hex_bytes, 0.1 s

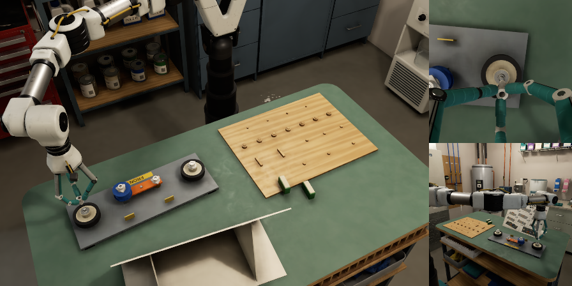R -404 950 685, 0 100 -3, -100 -1 -6, 11, tips 0 -10 199, 12 7 199, -10 6 199. Base. Camera 1066, -2 73 68, 100 2 0

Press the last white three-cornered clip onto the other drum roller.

8147E98497F27E3806FFF800800800800800800800800800800800800
